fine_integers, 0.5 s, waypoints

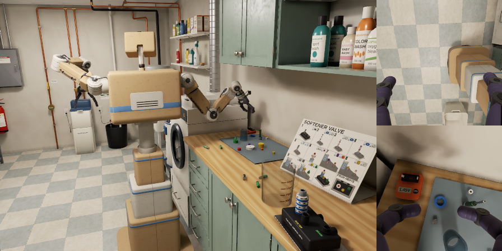R 39 -765 193, 10 -53 -84, -98 -20 1, 48, tips 0 -33 131, 0 32 131. L 365 367 276, 0 0 -100, 0 -100 0, 126, tips 0 75 146, 0 -74 147. Base. Camera -1753 241 642, 93 -28 -26, -29 -96 -2
3885,-76483,19328,20982,-17117,6155,4821,0,-3265,13107,0,3216,13126,36502,36726,27595,-31412,7,23,12610,0,7456,14602,0,-7404,14655,0,0,0

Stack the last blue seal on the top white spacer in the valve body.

3691,-79186,4345,27049,-14725,1708,4844,0,-3252,13107,0,3209,13135,36495,36664,27617,-31406,7,22,12610,0,7456,14602,0,-7404,14655,4,2,0
